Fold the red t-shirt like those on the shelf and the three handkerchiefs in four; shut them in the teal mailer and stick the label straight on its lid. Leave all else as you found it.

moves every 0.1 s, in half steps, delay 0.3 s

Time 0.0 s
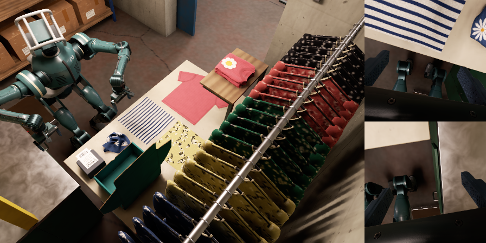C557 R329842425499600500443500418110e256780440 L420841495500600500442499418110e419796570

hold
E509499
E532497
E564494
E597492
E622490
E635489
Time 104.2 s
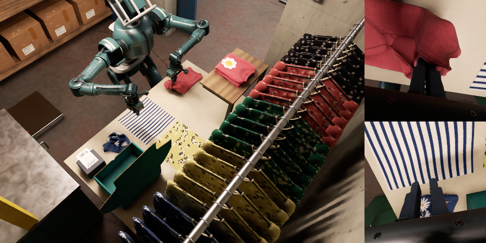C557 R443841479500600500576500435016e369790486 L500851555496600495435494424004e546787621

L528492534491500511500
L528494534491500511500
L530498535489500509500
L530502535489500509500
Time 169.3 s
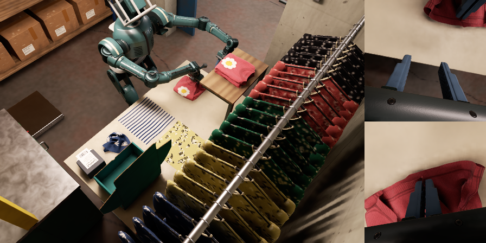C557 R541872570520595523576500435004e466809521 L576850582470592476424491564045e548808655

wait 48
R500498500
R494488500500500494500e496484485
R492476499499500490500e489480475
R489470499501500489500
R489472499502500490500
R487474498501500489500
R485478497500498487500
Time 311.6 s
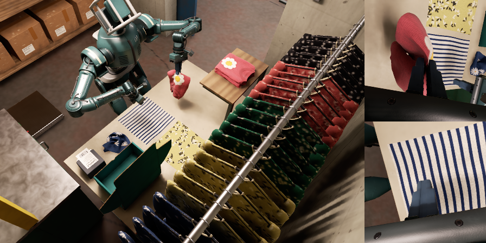C557 R448845504522594526576500435000e370792455 L505801529500590455431467435007e531781618

R500466500e500462500 L500464500e500462500
R500468500e500462500 L500468500e501464502
R500480500e500474500 L500482500e500476500
Le500490503
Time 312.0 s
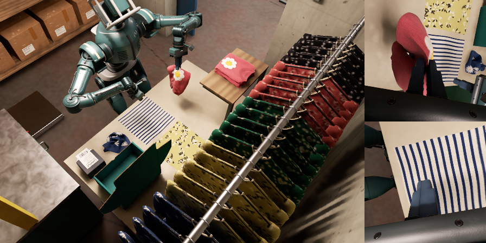C557 R448836504522594526576500435000e370783455 L505792529500590456431467435007e531771618

hold
hold
L500496500
hold
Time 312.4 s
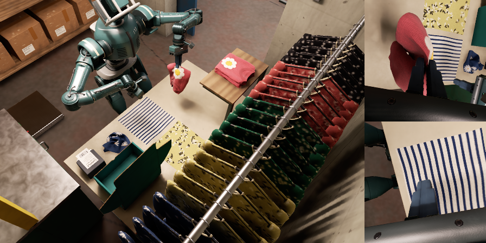C557 R448834504522594526576500435000e370780455 L505790529500590456431467435007e531768619

R500500500
hold
hold
hold
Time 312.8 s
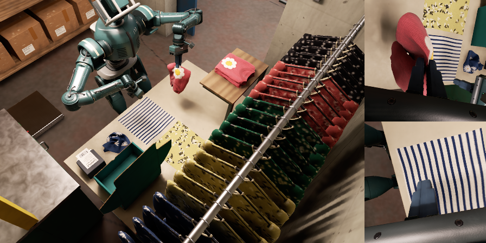C557 R448834504522594526576500435000e370780455 L505790528500590455431467435007e531768618

hold
hold
hold
hold
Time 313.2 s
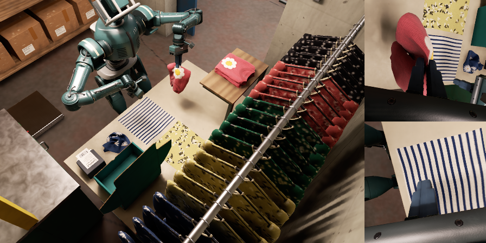C557 R448834505522594526576500435000e370780455 L505790528500590455431467435007e531768618

hold
hold
hold
hold
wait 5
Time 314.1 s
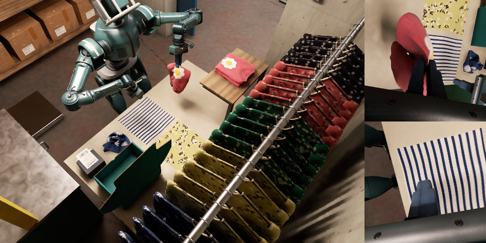C557 R448834505522594526576500435000e370780455 L505790528500590455431467435007e531768618

B500498499
B501494498
B501490497
B501486496
B501482495
B502479494
B502476493
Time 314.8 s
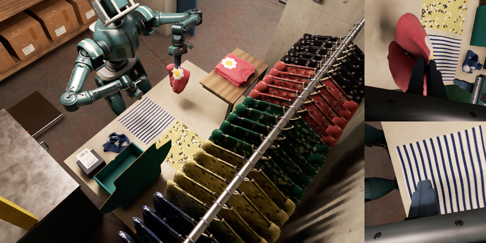C557 R446834502522594526576500435000e367780452 L503790525499590455431467436007e529768614

B502474492
B503471491
B503468490
B503466490
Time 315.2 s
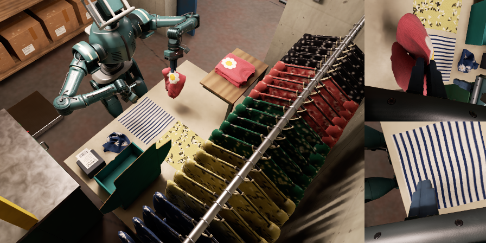C557 R439834493523594525574500433000e358780444 L496790516498590455430467437007e523768603

B503465490
B503464489
B503463489
B503462489
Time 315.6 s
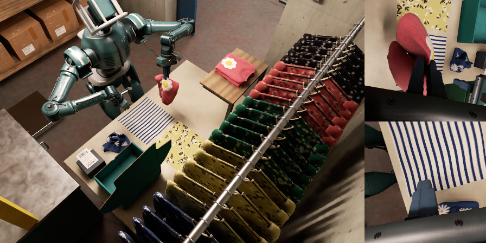C557 R428834481524594525572500431000e345780434 L486790501497590456428467439007e515768588

B503462488
B503462488
L500500500 B503463489
B503464490
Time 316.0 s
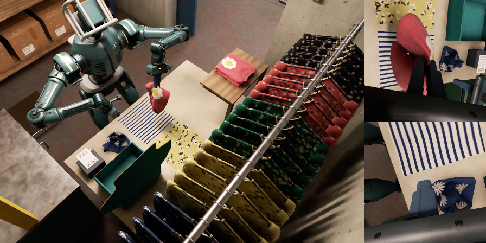C557 R414834467524594524570500429000e330780423 L473790485496590456426467442007e506768570

B503465490
B502466490
B502469490
B502472491
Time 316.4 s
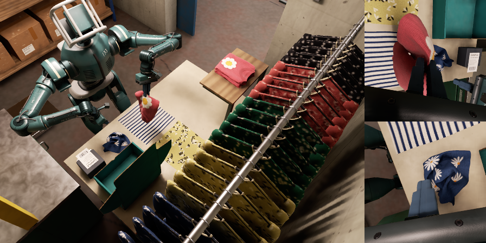C557 R401834453525594523568500426000e315780412 L460790470494590456424467444007e496768554

B503474492
B502477493
B502480494
B501484495
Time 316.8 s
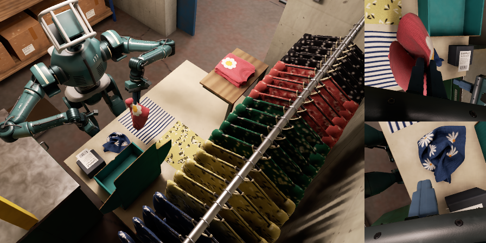C557 R389834443526594522565500424000e303780405 L449790458493590456422467446007e487768541

B501487497
B501491498
B501495498
hold
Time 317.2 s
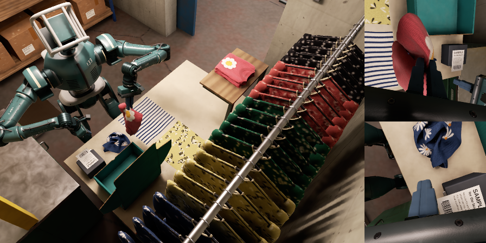C557 R381834436526594522564500423000e296780400 L442790450492590456421467448007e482768534

hold
hold
hold
hold
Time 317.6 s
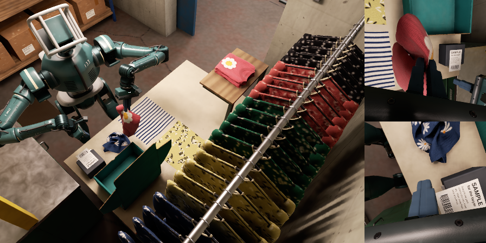C557 R380834435526594522564500423000e294780399 L440790448492590456421467448007e481768533

hold
hold
hold
hold
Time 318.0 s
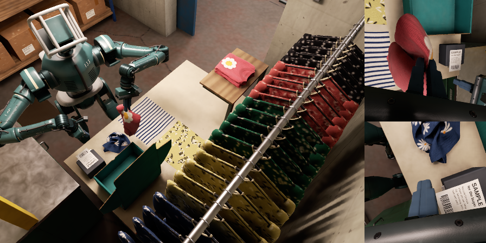C557 R380834435526594522564500423000e294780399 L440790448492590456421467448007e481768533

hold
hold
hold
hold
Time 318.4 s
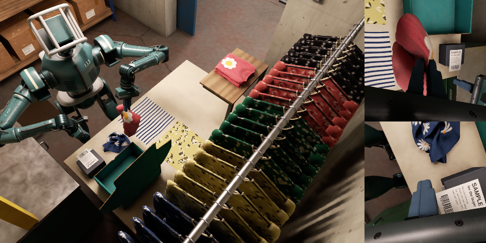C557 R380834435526594522564500423000e294780399 L440790448492590456421467448007e481768533

hold
hold
hold
hold
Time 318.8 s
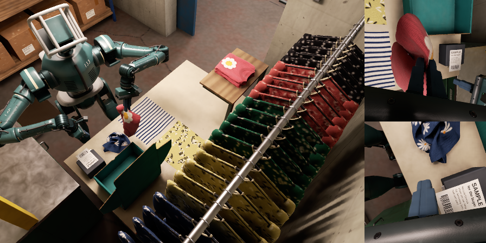C557 R380834435526594522564500423000e294780399 L440790448492590456421467448007e481768533

hold
hold
hold
hold
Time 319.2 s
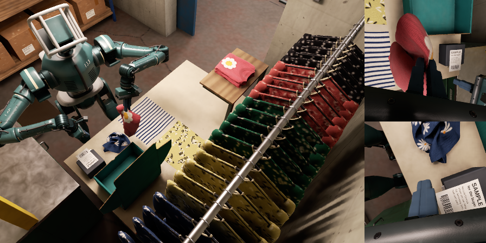C557 R380834435526594522564500423000e294780399 L440790448492590456421467448007e481768533

hold
hold
hold
hold
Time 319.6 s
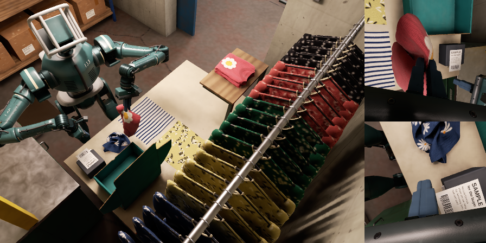C557 R380834435526594522564500423000e294780399 L440790448492590456421467448007e481768533

L498500477500498500500
L494500454497496500500
L493500445497496500500
L495500447497496500500
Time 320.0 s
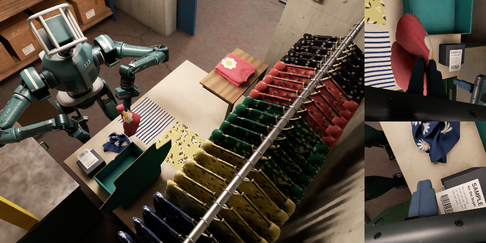C557 R380834435526594521564500423000e294780399 L440790447492590456421467448007e481768531

L495498447498496499500
L493500448498494499500
L492500447497494500500
L493498448497496500500
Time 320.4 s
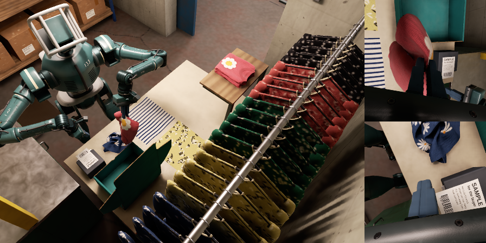C557 R380834435526594521564500423000e294780399 L439790435493589455423467446007e478767521

L495498447496496499500
L495500447496496499500
L495500447497496500500
L493500448499496502500
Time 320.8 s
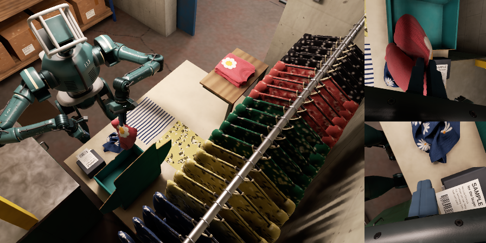C557 R380834435526594521564500423000e294780399 L437790423495588453425466443007e474767511

L493502448497496500500
L493502448497496500500
L495502447499496502500e472494464
L495502447497498503500e471494463
